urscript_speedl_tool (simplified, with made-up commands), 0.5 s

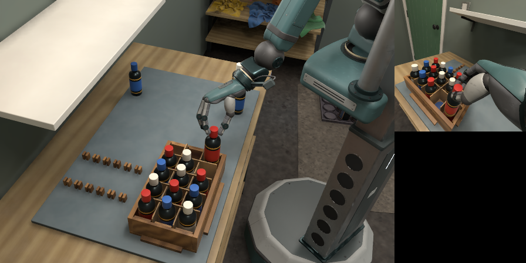R 70 690 738, -10 87 -48, -99 -10 2, 17, tips 15 30 124, 21 62 126, 4 62 126. Base. Camera 1690, 3 69 73, 100 -4 0

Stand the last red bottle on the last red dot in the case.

speedl(in_tool([-0.044, -0.010, 0.081, 0.00, 0.00, 0.00]), a=5)
rq_move(250)
set_thumb([0.000, 0.000, 0.000])
set_index([0.000, 0.000, 0.000])
set_middle([0.000, 0.000, 0.000])
set_base([0.000, 0.000, 0.000])
